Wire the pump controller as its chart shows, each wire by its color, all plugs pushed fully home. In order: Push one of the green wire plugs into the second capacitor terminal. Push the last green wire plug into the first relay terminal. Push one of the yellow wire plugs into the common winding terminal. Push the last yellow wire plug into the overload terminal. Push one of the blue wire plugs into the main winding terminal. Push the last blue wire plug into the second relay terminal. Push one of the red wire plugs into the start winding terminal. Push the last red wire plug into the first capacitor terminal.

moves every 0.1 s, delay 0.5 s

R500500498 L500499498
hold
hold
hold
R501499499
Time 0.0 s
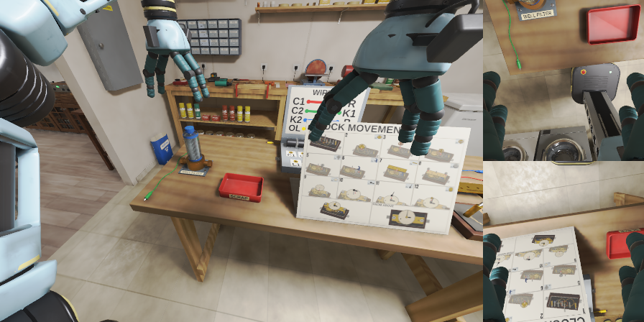C536 R548528307500600500405500532112t519434631i519566631m481566631r481434631e579497242 L464524358500600500595500468112t519566631i519434631m481434631r481566631e435506297

L501500499
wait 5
Le504497497
Rt500501500i500499500m500499500r500501500 Lt500499500i500501500m500501500r500499500
R500496498t500512500i500488500m500488500r500512500 L500496498t500488500i500512500m500512500r500488500e510494495
R500491498 L500490498e514495497
R500489498t500511500i500489500m500489500r500511500 L500489498t500489500i500511500m500511500r500489500e515497499
Rt500510499i500490499m500490499r500510499 L500492498t500489500i500511500m500511500r500489500
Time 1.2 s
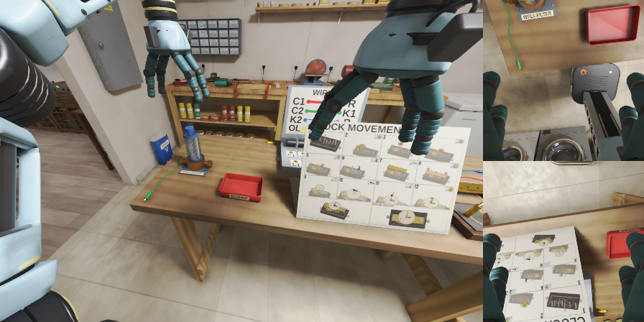C536 R548528307500600500405500532112t519434631i519566631m481566631r481434631e579497242 L464524358500600500595500468112t519566631i519434631m481434631r481566631e435506297

Rt500511498i500490499m500490499r500510499 Lt500489500i500511500m500511500r500489500
Rt500511494i500489496m500489496r500511496 Lt500489500i500511500m500511500r500489500
Rt500514486i500488489m500488489r500512489 Lt500489500i500511500m500511500r500489500
Rt500516483i500483482m500483482r500517482 Lt500489500i500511500m500511500r500489500
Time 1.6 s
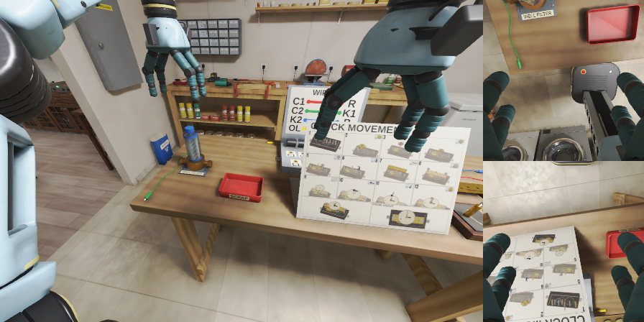C536 R548526307500600500405500532095t519445631i519556632m481556632r481444632e578497242 L464523358500600500595500469096t519555631i519444631m481444631r481556631e438504295

Rt500513486i500485484m500485484r500515484 L501499498t500489500i500511500m500511500r500489500
Rt500509490i500489487m500489487r500511487 Lt500488500i500511500m500511500r500489500
R501499498t500508495i500491492m500491492r500509492 Lt500488500i500512500m500512500r500488500
Rt500507497i500492495m500492495r500508495 Lt500494500i500512500m500512500r500488500
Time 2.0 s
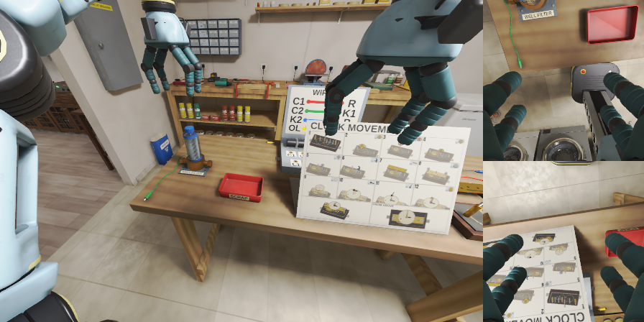C536 R548525307500600500405500532070t519458628i519544630m481544630r481456630e578497242 L464521358500600500595500469072t519543631i519455631m481455631r481545631e440504295

Rt500503499i500498498m500498498r500502498 Lt500494499i500506499m500506499r500494499
Rt500503499i500498499m500498499r500503499 Li500506499m500506499r500494499
Rt500502499i500497499m500497499r500503499 Lt500490497i500512496m500512496r500488496
Rt500506497i500491495m500491495r500509495 Lt500499500i500503500m500503500r500497500
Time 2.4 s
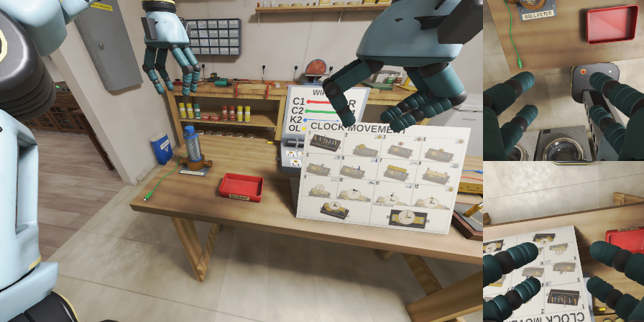C536 R548525307500600500405500532038t519474611i519528613m481528613r481472613e578497242 L464521358500600500595500469046t519530632i519467632m481467632r481533632e440504295

Rt500503499i500495498m500495498r500504498 Lt500491498i500514496m500514496r500486496
Rt500500501i500499500m500499500r500501500 Lt500504502i500496502m500496502r500504502
R500497498t500497501i500502502m500502502r500498502e500497501 L500497498e501497501
R500492498t500498501r500498502e500493501 L500492498i500493502m500493502r500507502e501493501
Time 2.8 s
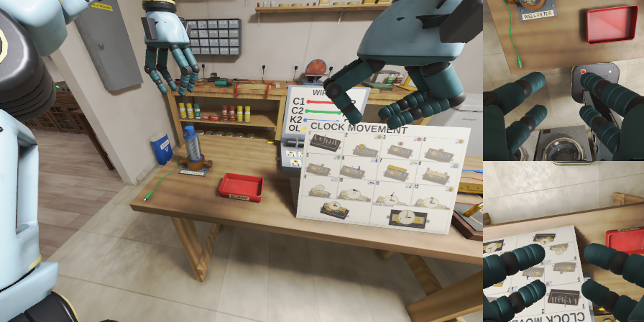C536 R548524307500600500405500532028t519479609i519523609m481523609r481477609e578497242 L464521358500600500595500468030t519522631i519476631m481476631r481524631e440504295

R500485498e500486501 L500485498e501486501
R500479498i500501501m500501501e500480501 L500479498t500501500e501480501
R500474499e499476502 L500474499e502476502
R501469499e498474502 L501469499e505475503
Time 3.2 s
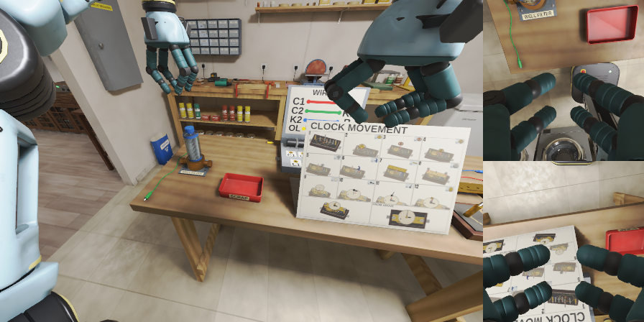C536 R548524307500600500405500532020t519482608i519518607m481518607r481482607e578497242 L464521358500600500595500468018t519518630i519484630m481484630r481516630e440504295

R501468499e498473503 L501467499e507474502
R501468499e498472502 L501468498e505473501
R500469498e498472502 L500469498e503472500
R500470498e499472501 L500470498e501472501
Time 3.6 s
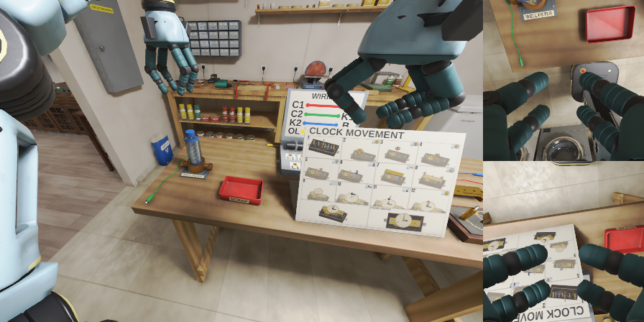C536 R548524307500600500405500532023t519480609i519520609m481520609r481481609e578498242 L464521358500600500595500468027t519522632i519478631m481478631r481522631e440505295

R500471498e500472501 L500471498e501473501
R500472499e500473501 L500471499e501473501
R500471499e499472502 L500470499e501473501
R500470499e499472502 L500470499e501472501
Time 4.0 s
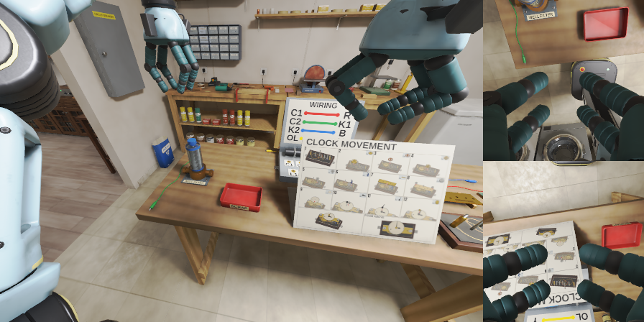C536 R548523307500600500405500532023t519480609i519520609m481520609r481480609e577498242 L464520358500600500595500468028t519522631i519478631m481478631r481522631e441505295

R500470498e499472501 L500470498e501472501
R500472498e500472501 L500471498e501472501
R501471498e500472501 L500470498e501472501
R501470498e500472501 L500470498e502472501
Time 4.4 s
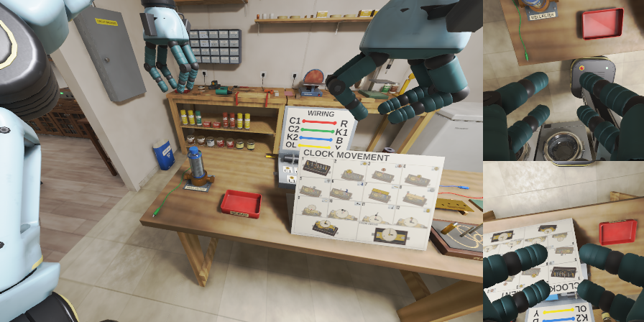C536 R548523307500600500405500532023t519480609i519520609m481520609r481480609e577498242 L464520358500600500595500468028t519522631i519478631m481478631r481522631e441505295

R501470498e499472501 L501470498e502473501
R500470498e499472501 L501470498e502473501
R500471498e500472501 L500471498e502473502
R500471499e500472502 L500471498e502473502
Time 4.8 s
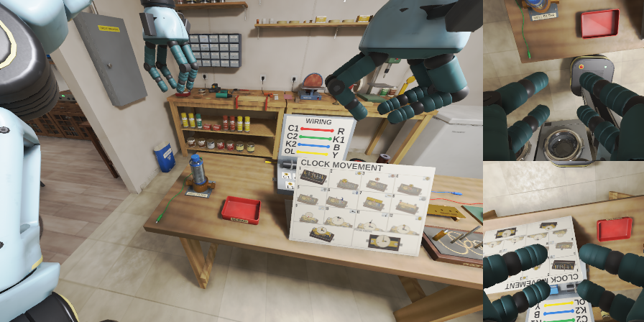C536 R548523307500600500405500532023t519480609i519520609m481520609r481480609e577498242 L464520358500600500595500468028t519522631i519478631m481478631r481522631e441505295

R500473499e501472501 L500473498e500473502
R500477499e502473500 L500476499e497473501
R501482498e502477500 L500482499e496478501
R501488498e502485500 L500488498e497485500
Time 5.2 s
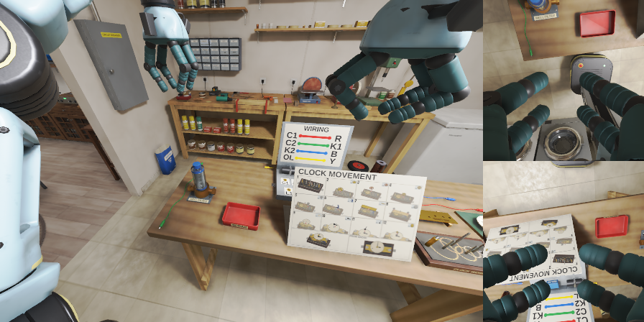C536 R548523307500600500405500532023t519480609i519520609m481520609r481480609e577498242 L464520358500600500595500468028t519522631i519478631m481478631r481522631e441505295

hold
hold
hold
hold
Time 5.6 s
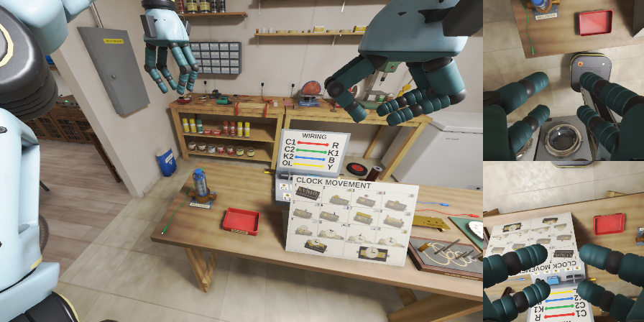C536 R548524307500600500405500532023t519480609i519520609m481520609r481480609e577498242 L464521358500600500595500469028t519522631i519478631m481478631r481522631e441505295

B500503501
B501509502
B502517503
L496500500 B502525504
B503533506
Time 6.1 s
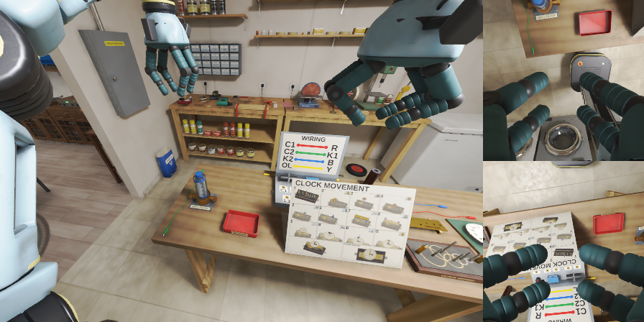C536 R548525307500600500405500532023t519480609i519520609m481520609r481480609e578497242 L464522358500600500595500469028t519522631i519478631m481478631r481522631e440503295

B503540508
B504545509
B504550510
B504555510
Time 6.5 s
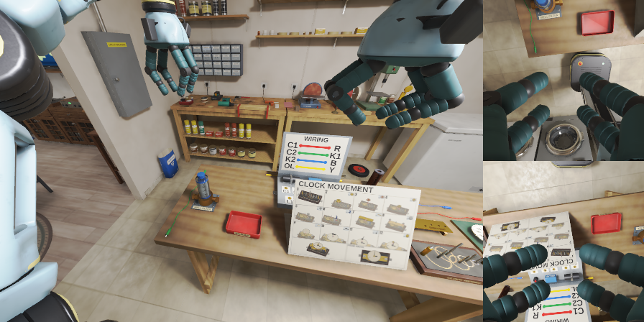C536 R548525307500600500405499532023t519480609i519520609m481520609r481480609e577497242 L463521358500600500595500468028t519522631i519478631m481478631r481522631e439504295

B504559511
B505561512
B505563513
B505564512
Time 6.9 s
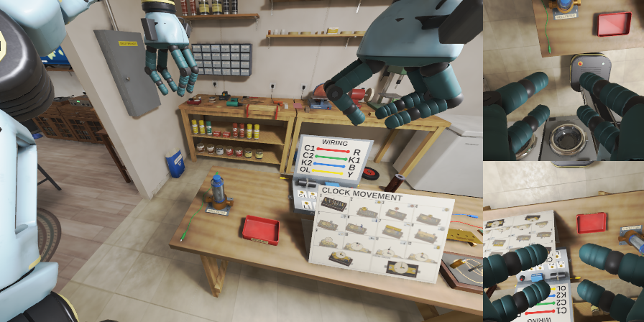C536 R548525307500600500405500532023t519480609i519520609m481520609r481480609e580497240 L463522358500600500595500469028t519522631i519478631m481478631r481522631e442504294

B505563512
B505562512
B505559511
B505556510
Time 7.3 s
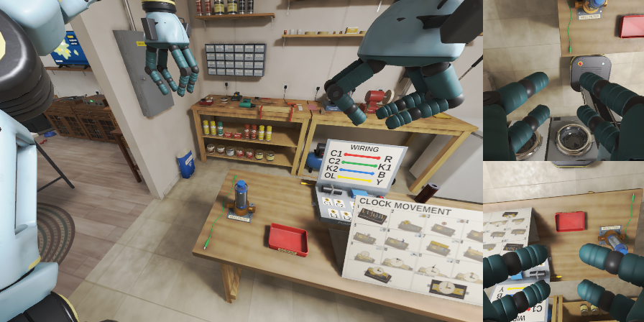C536 R548525307500600500405500532023t519480609i519520609m481520609r481480609e581497240 L464521358500600500595500468028t519522631i519478631m481478631r481522631e443504294

B504551510
B504546509
B503540508
B503534507
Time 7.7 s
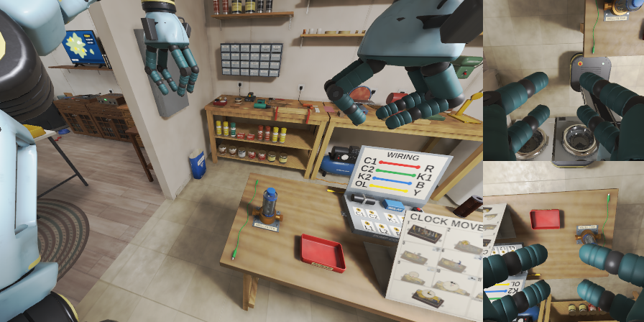C536 R548525307500600500405500532023t519480609i519520609m481520609r481480609e581497240 L464522358500600500595500468028t519522631i519478631m481478631r481522631e443504294

B502527505
B502519503
B501510502
B500504500
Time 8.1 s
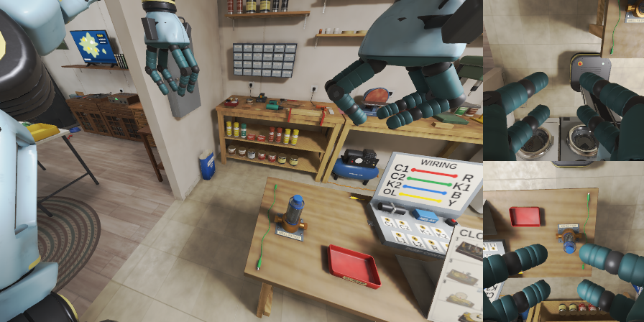C536 R548524307500600500405500532023t519480609i519520609m481520609r481480609e581497240 L464522358500600500595500468028t519522631i519478631m481478631r481522631e443503294

B500504495
B500508488
B500513481
B500518475
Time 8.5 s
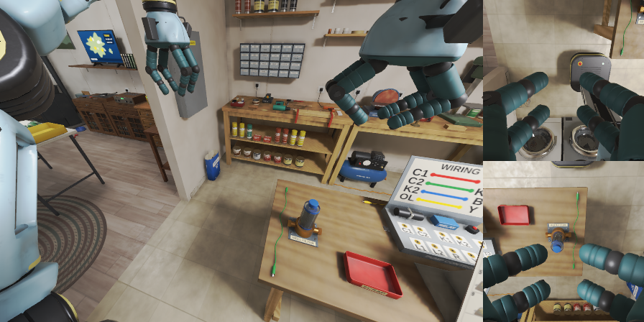C536 R548524307500600500405500532023t519480609i519520609m481520609r481480609e580497241 L464522358500600500595500468028t519522631i519478631m481478631r481522631e442503294

B501523468
B501527461
B502532454
B502536448
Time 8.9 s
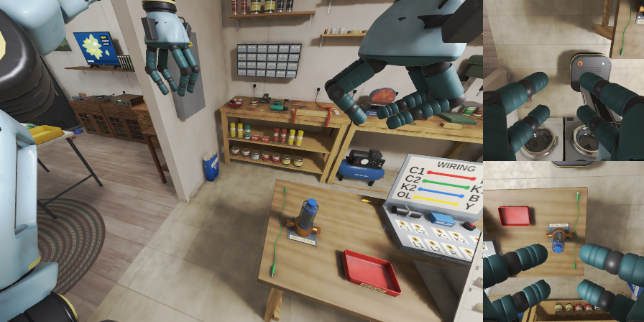C536 R548525307500600500405500532023t519480609i519520609m481520609r481480609e577497243 L464521358500600500595500468028t519522631i519478631m481478631r481522631e439504295

B502540443
B502543438
B503546433
B503549428
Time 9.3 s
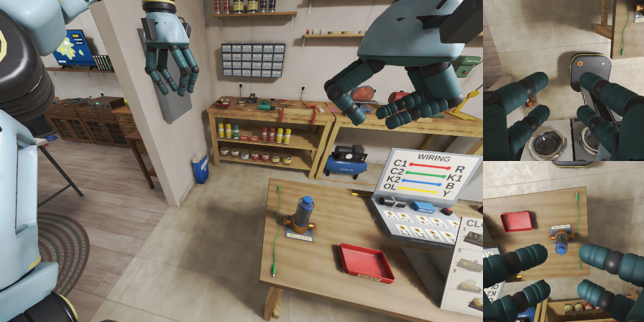C536 R548525307500600500405500532023t519480609i519520609m481520609r481480609e579497243 L464522358500600500595500469028t519522631i519478631m481478631r481522631e440504294

B504552425
B504555421
B504557418
B504558416
